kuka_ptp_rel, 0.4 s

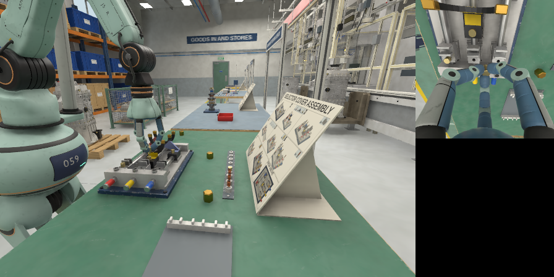R joints 4 22 125 0 27 23, 382 -26 924, 0 -1 -100, 89 -45 0, 7, tips 0 -9 146, 11 7 146, -11 6 146. Torso joints 305. Base. Camera 646 -556 1120, -14 95 -29, 99 14 -2

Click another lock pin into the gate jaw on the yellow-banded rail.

PTP_REL {A1 1.83, A2 2.25, A3 4.13, A4 0.56, A5 -6.36, A6 -0.01}
GRIP(18.1)
